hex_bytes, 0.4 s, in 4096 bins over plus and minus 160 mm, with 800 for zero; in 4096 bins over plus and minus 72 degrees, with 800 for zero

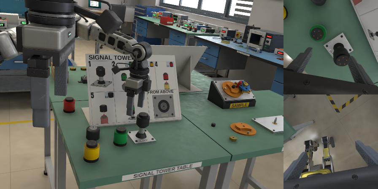R -120 178 408, 0 100 0, 5 0 -100, 110. L 21 406 946, 0 100 0, 40 0 92, 83. Base. Camera 539, 4 35 94, 99 -11 0

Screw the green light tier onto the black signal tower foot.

8008008008008008000008D267689C8037FB6443ED800800800
